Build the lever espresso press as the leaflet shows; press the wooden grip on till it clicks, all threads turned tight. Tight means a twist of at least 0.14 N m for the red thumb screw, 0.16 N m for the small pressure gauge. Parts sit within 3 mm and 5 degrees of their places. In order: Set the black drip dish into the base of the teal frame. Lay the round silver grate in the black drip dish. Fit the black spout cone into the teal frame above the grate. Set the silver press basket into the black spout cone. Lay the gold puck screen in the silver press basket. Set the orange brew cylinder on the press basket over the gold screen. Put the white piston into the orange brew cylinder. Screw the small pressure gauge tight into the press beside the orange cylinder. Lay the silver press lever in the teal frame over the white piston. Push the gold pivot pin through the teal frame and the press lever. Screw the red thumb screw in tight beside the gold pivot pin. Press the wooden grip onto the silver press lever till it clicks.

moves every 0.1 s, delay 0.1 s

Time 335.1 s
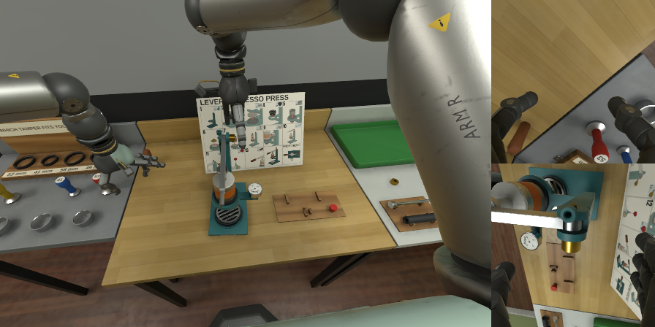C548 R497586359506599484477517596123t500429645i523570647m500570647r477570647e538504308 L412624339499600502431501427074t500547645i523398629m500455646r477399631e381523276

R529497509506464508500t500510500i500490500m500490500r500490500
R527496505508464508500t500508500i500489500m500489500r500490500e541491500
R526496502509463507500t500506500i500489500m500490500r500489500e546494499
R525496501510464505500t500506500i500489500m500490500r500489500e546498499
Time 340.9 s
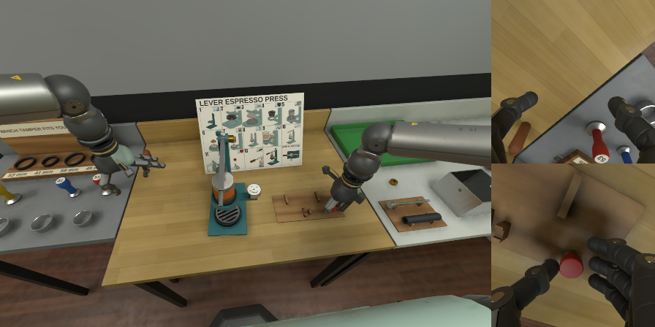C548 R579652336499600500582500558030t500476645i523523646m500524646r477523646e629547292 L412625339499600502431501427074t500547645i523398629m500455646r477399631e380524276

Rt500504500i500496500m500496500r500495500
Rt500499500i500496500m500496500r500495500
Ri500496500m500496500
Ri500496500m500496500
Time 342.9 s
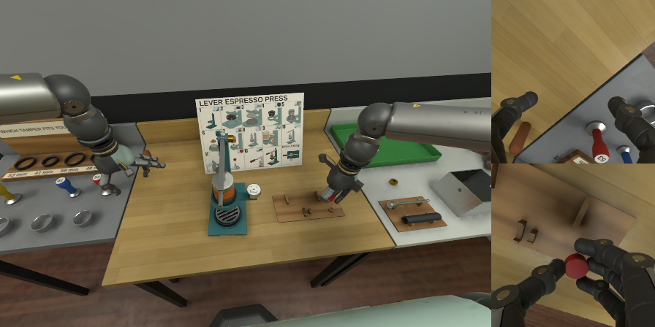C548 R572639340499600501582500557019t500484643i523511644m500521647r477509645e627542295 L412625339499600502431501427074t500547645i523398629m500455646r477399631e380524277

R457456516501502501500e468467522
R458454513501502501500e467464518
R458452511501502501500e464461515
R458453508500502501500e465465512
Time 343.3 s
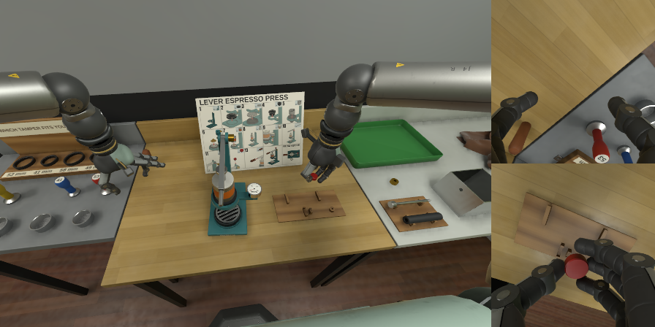C548 R554619346498600502584501554019t500484643i523511644m500521647r477509645e615529303 L412624339499600502431501427074t500547645i523398629m500455646r477399631e380523276

R457454506500502501500e463465509
R457456504500502500500e461465506
R455455502500502500500e457463502
R453457501500502500500e455466500
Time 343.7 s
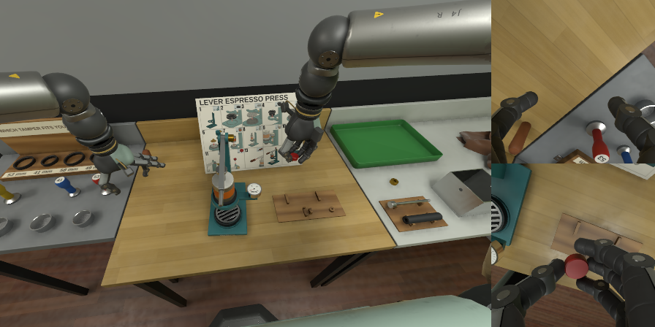C548 R535600349497600502586501552019t500484643i523511644m500521647r477509645e599513306 L412624339499600502431501427074t500547645i523398629m500455646r477399631e380523276

R450458501500502500500t500507498m500486496r500499500e452473501
R449463502499502500500e447475499
R447468503499502500500e442477497
R444472506500503499500
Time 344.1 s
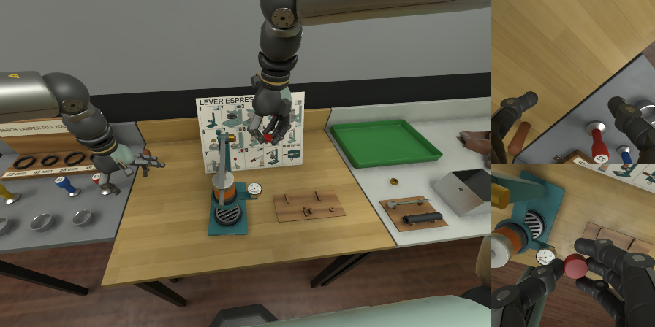C548 R513583350498600502587501549019t500483644i523511644m500520647r477509645e579499306 L412624339499600502431501427074t500547645i523398629m500455646r477399631e381523276

R443477508499503499500
R448485509499502499500e435499496
R454491510e439501492
R467495508500501500500
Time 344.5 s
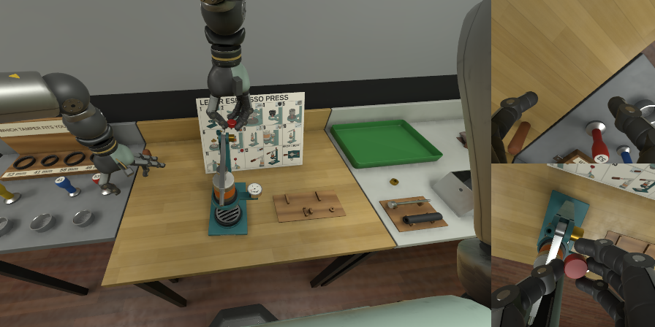C548 R490575353500600500589500546019t500483644i523511644m500520647r477508645e552495304 L412625339499600502431501427074t500547645i523398629m500455646r477399631e381523276

R479498505500502500500
R492500503
hold
hold
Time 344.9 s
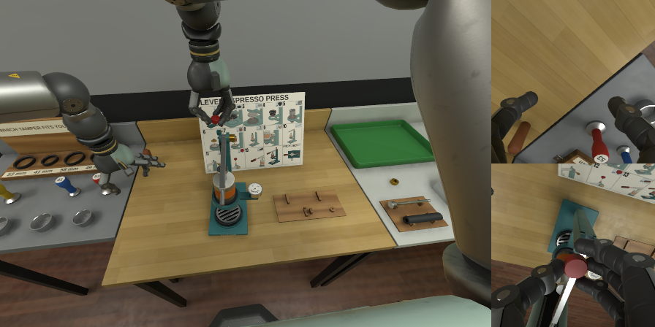C548 R481574356500600500590500544019t500483644i523511644m500520647r477508645e538496302 L413624339499600502431501427074t500547645i523398629m500455646r477399631e381523276

hold
hold
hold
R503500498
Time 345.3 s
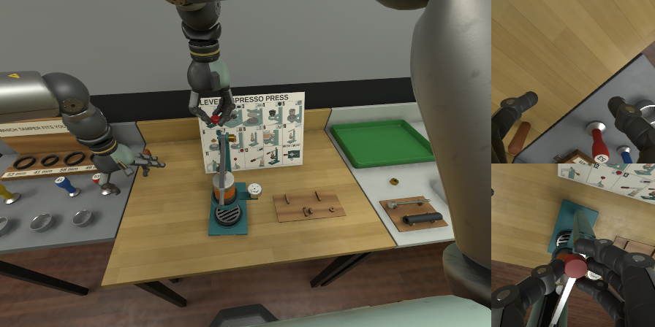C548 R481574356500600500590500544019t500483644i523511644m500520647r477508645e538497302 L412624339499600502431501427074t500547645i523398629m500455646r477399631e381523276

hold
hold
hold
hold
R502506499501500498500
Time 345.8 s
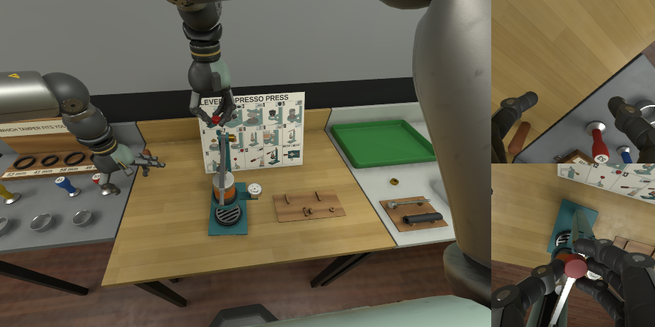C548 R482574356500600500590500544019t500483644i523511644m500520647r477508645e538496302 L412624339499600502431501427074t500547645i523398629m500455646r477399631e381523276

R503513499502500496500
R503513498
R503509498501500498500
R503506499
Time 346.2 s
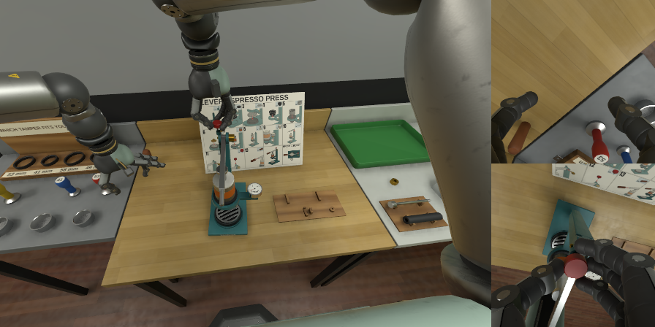C548 R482578356504600502590496544019t500483644i523511644m500520647r477508645e537498303 L412624339499600502431501427074t500547645i523398629m500455646r477399631e381523276

R502505499500500500500
R502503499
R502501498500505500500
R502501499501524500500
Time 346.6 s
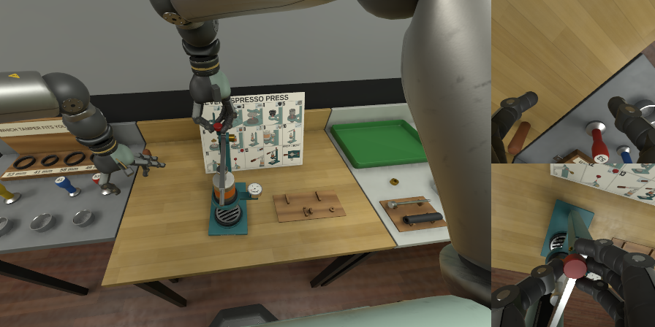C548 R482580356505600502590495544019t500482644i523511644m500520646r477508645e537498303 L412624339499600502431501427074t500547645i523398629m500455646r477399631e381523276

R501501499502544501500e498507505
R501501500503554501500e498504503
R501501500503556501500e496503501
R501501500503557501500e496503501
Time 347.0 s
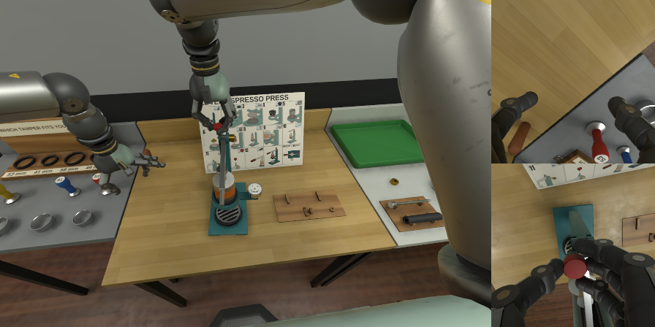C548 R482580356505600502600496492019t500482644i523511644m500520646r477508645e537500304 L412625339499600502431501427074t500547645i523398629m500455646r477399631e381523276

R501501500502557501500e496505502
R502501500502556501500e496504502
R502501500503557501500e497503502
R502501500503557501500e497502502
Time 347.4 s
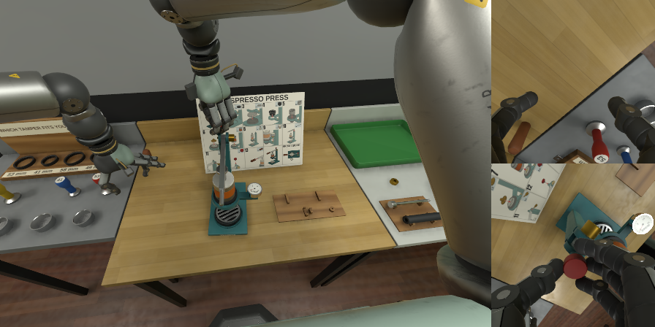C548 R482580357505600502561498421019t500482644i523511644m500520646r477508645e536500305 L412624339499600502431501427074t500547645i523398629m500455646r477399631e381523276

R502501500503555501500e497502501
R502501501503556501500e497502501
R502501500503557501500e498502502
R503500500503557501500e499502503
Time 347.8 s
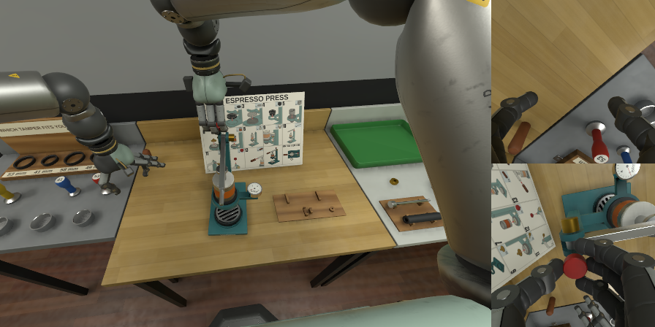C548 R482580357505600502483503401019t500483644i523511644m500520646r477508645e537500305 L412624339499600502431501427074t500547645i523398629m500455646r477399631e381523277

R503501500503557501500e498502502
R503501500503557500500e498502501
R503500500503556500500e498502501
R503500500503557500500e498501500
